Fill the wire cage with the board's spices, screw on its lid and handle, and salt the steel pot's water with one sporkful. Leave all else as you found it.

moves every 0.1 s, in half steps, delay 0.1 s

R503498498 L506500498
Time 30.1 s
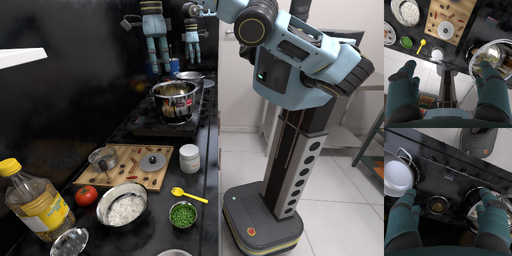C533 R497550509500600500523500403112t519434631i519566631m481566631r481434631e566500541 L470532400500600500477500597112t519566631i519434631m481434631r481566631e539505380

R503494498 L506496498e498498501
R503480498e497482500 L505482496e498486501
R503464498e497466500 L505464496e498468501
R504448499e497452500 L506448498e495468514
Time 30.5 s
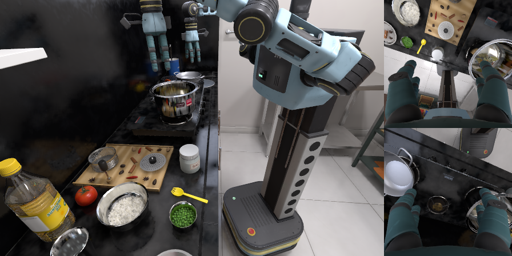C533 R496548509500600500523500403112t519434631i519566631m481566631r481434631e566499541 L470530400500600500477500597112t519566631i519434631m481434631r481566631e539504381

R504436499e499446498 L506438498e491474524
R503436500e498446497 L504440499e493470520
R502442499e496446498 L504444499e497458510
R503448498e497448500 L503448498e500448500
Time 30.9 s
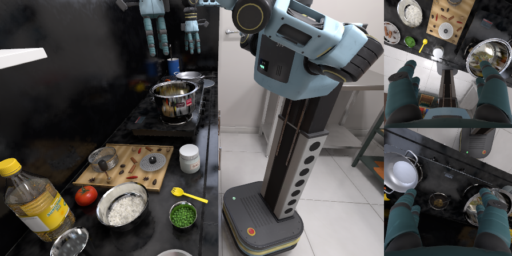C533 R497537510500600500523500403112t519434631i519566631m481566631r481434631e566490540 L470519400500600500477500597112t519566631i519434631m481434631r481566631e537498383

R503456498e497450502 L505456496e506430481
R503472498e497464502 L505472496e508440477
Le506466485
R503496498
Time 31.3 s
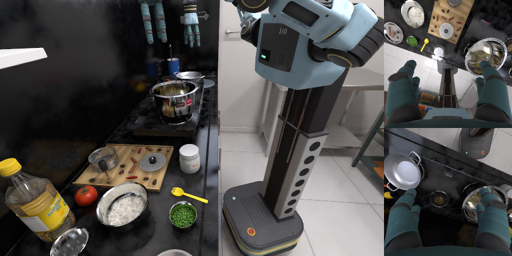C533 R497531509500600500523500403112t519434631i519566631m481566631r481434631e566481541 L470512400500600500477500597112t519566631i519434631m481434631r481566631e538486381

hold
hold
hold
hold
hold
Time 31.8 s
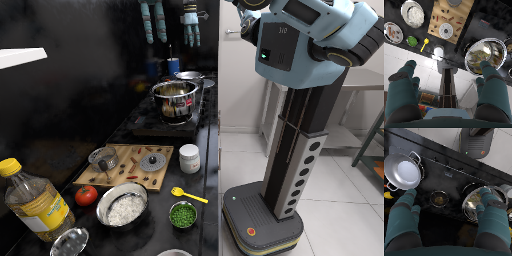C533 R496530509500600500523500403112t519434631i519566631m481566631r481434631e566480541 L470512400500600500477500597112t519566631i519434631m481434631r481566631e538485381

Le499506498
hold
L506500498e495508494
Le494508492
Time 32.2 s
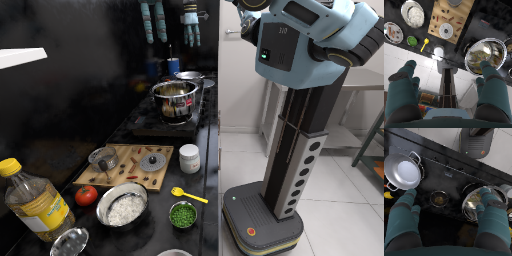C533 R496530509500600500523500403112t519434631i519566631m481566631r481434631e566480541 L470512400500600500477500597112t519566631i519434631m481434631r481566631e538486380

hold
hold
hold
hold
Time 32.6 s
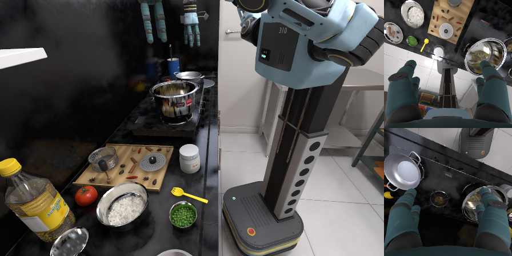C533 R496530509500600500523500403112t519434631i519566631m481566631r481434631e566480541 L470512400500600500477500597112t519566631i519434631m481434631r481566631e538486379

B500500499
B499502495
B498505489
B498508482
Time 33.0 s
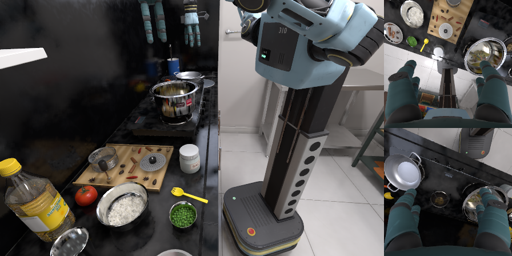C533 R497531510500600500522500403112t519434631i519566631m481566631r481434631e567480541 L470512401500600500478500597112t519566631i519434631m481434631r481566631e537486379

B497510475
B496513468
B496515462
B495518457
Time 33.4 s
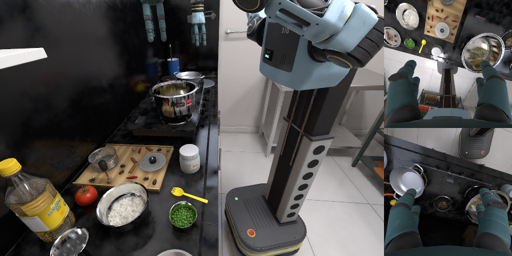C533 R507530514500600500514500401112t519434631i519566631m481566631r481434631e578480539 L470512408500600500486500599112t519566631i519434631m481434631r481566631e536486380

B494520451
B494522446
B494524441
B493526436
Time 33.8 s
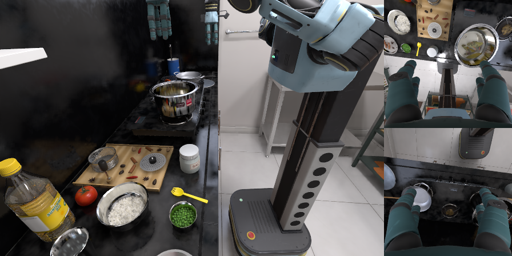C533 R526530519500600500498500400112t519434631i519566631m481566631r481434631e598480533 L473512420500600500501500600112t519566631i519434631m481434631r481566631e533486382

B492528432
B492530428
B492531425
B492532422
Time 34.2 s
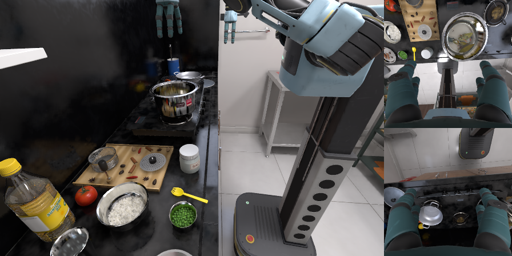C533 R552530521500600500477500403112t519434631i519566631m481566631r481434631e625480520 L479512436500600500523500597112t519566631i519434631m481434631r481566631e530486386

B492533420
B492534418
B492534417
B492534417
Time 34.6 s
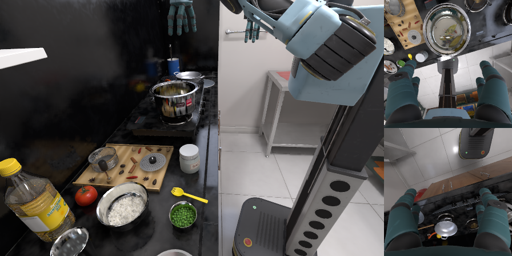C533 R582530517500600500454500411112t519434631i519566631m481566631r481434631e652480498 L490512452500600500546500589112t519566631i519434631m481434631r481566631e528486391

B491534417
B491534417
B492534418
B492533420
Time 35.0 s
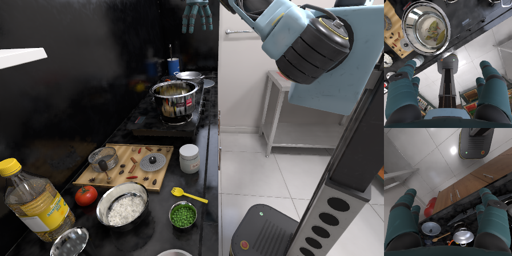C533 R611530504500600500433500426112t519434631i519566631m481566631r481434631e674480469 L506512465500600500567500574112t519566631i519434631m481434631r481566631e526486396

B492532422
B492531424
B492530427
B493528431
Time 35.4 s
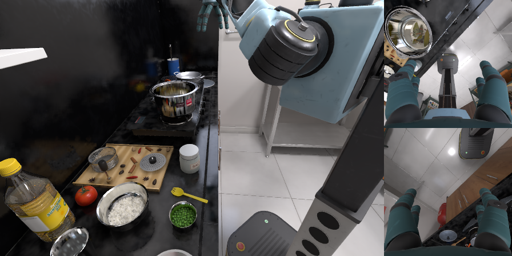C533 R634530487500600500417500444112t519434631i519566631m481566631r481434631e687480437 L522512473500600500583500556112t519566631i519434631m481434631r481566631e526486402

B493526436
B493524440
B494523445
B495521450
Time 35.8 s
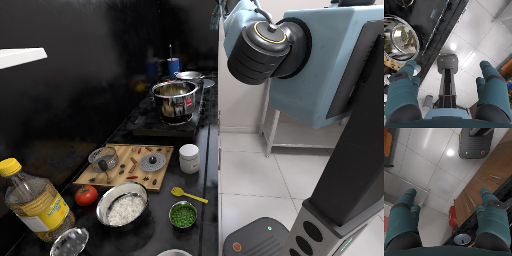C533 R649530469500600500408500461112t519434631i519566631m481566631r481434631e692480408 L537512477500600500592500539112t519566631i519434631m481434631r481566631e528486406

B495518455
B495515461
B496513468
B497511475
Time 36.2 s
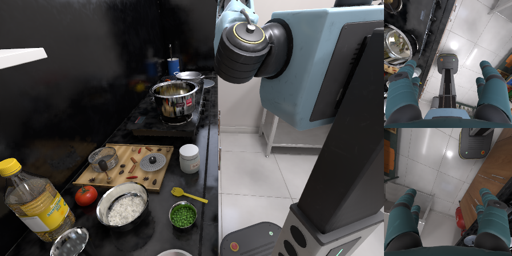C533 R658530455500600500404500473112t519434631i519566631m481566631r481434631e692480388 L548512478500600500596500527112t519566631i519434631m481434631r481566631e529486409

B498508481
B498505487
B499502494
hold
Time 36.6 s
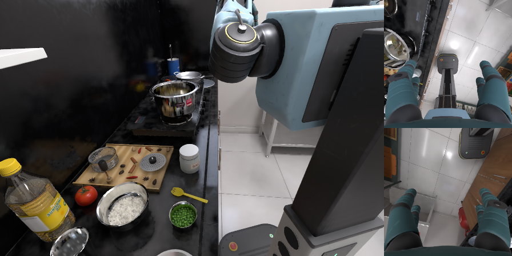C533 R660530449500600500402500478112t519434631i519566631m481566631r481434631e691480379 L552512478500600500598500522112t519566631i519434631m481434631r481566631e529486410

hold
hold
hold
hold
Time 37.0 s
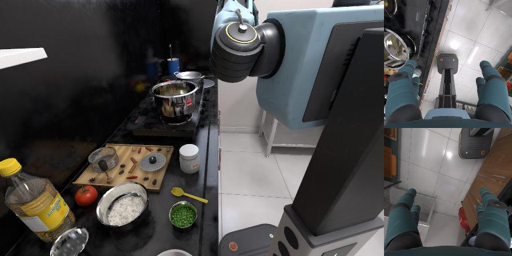C533 R661530449500600500402500478112t519434631i519566631m481566631r481434631e691480379 L552512478500600500598500522112t519566631i519434631m481434631r481566631e529486410

hold
L494502495499498498500
L486508495496496495500
L474514495493490490500
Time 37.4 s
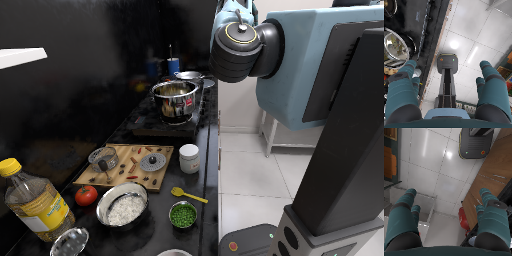C533 R660530449500600500402500478112t519434631i519566631m481566631r481434631e691480379 L551512478500600499597500522112t519566631i519434631m481434631r481566631e529486411

L461522494489486488500
L448526491485480484500
L439532488482476479500
L430534483479472476500e405522506
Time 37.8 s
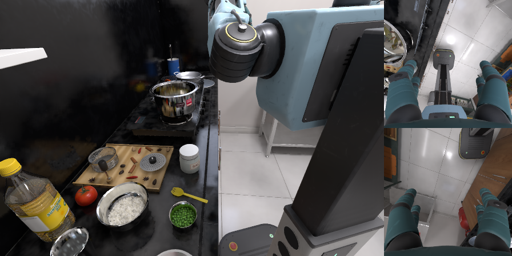C533 R660530449500600500402500478112t519434631i519566631m481566631r481434631e691480379 L545516477509599492595494532112t519566631i519434631m481434631r481566631e521487412

L422536476478468474500e391530501
L413536467477466472500e380536492
L405532459476462471500e373544480
L399528448476460471500e369550465
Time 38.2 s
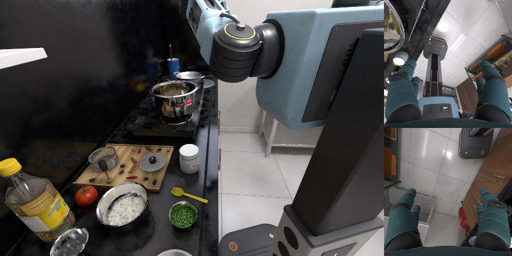C533 R660530449500600500402500478112t519434631i519566631m481566631r481434631e691480379 L531523473528594483584484552112t519566631i519434631m481434631r481566631e501491411

L392522436477456472500e366554448
L388518424476452475500e369560428
L385512413479450478500e375562406
L384510402480448483500e387562392
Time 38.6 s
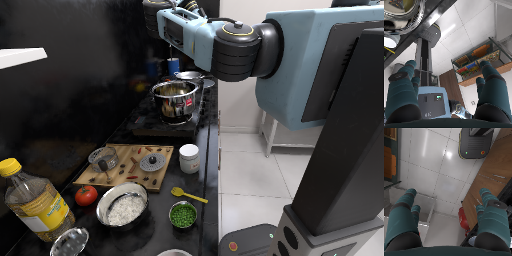C533 R660530449500600500402500478112t519434631i519566631m481566631r481434631e691480379 L512527462549585481562481576112t519566631i519434631m481434631r481566631e475500401

L380510390477440490500e400558375
L371520384471424502500e416554361
L360530380462406513500e434546352
L358534376457394522500e456532343
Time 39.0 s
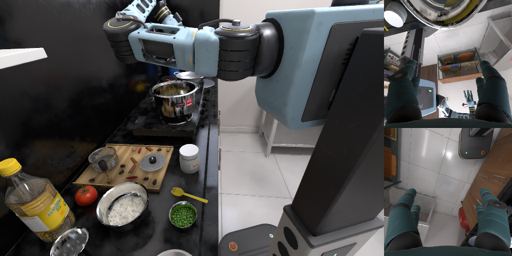C533 R660530449500600500402500478112t519434631i519566631m481566631r481434631e691480379 L489529442559581493523491597112t519566631i519434631m481434631r481566631e456511378

L369530371456390525500e471520344
L384524367459392528500
L401516367460396530500
L416510371463400530500e523488370
